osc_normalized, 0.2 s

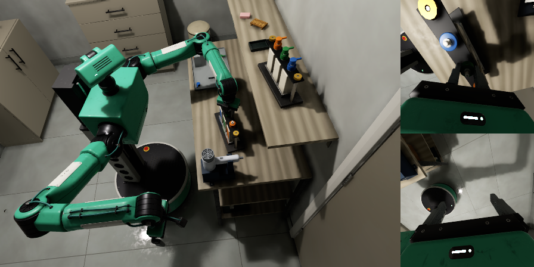R 403 -565 330, 0 0 -100, 0 -100 0, 110. L 595 80 168, 0 2 -100, 94 -34 -1, 32. Base. Camera 650 -773 1250, -15 55 -82, 99 11 -10

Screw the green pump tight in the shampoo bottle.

[0.000, 0.000, 0.000, 0.000, 0.000, 0.000, -1.00, 0.005, -0.001, -0.001, -0.007, 0.002, -0.538, 0.51, 0.000, 0.000, 0.000]
